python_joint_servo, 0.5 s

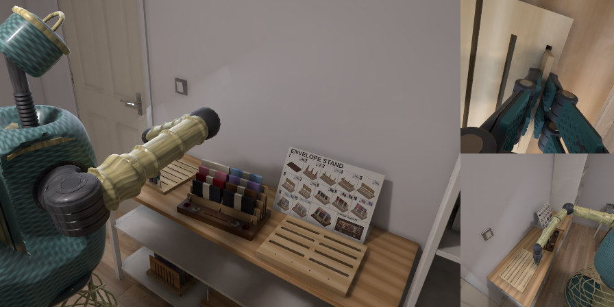R joints 97 -11 63 85 -79 -63 -9, 593 345 834, 0 1 -100, -98 -19 0, 5. Torso joints 682. Base. Camera -136 -992 1744, 61 65 -45, 74 -67 3
arm.servo_j([1.698, -0.198, 1.105, 1.479, -1.380, -1.093, -0.163])
arm.gripper.move(0.005)
torso.move(0.682)
base.move(0.000, 0.000, 0.000)

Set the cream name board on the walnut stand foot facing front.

arm.servo_j([1.733, -0.190, 1.122, 1.494, -1.351, -1.107, -0.167])
arm.gripper.move(0.000)
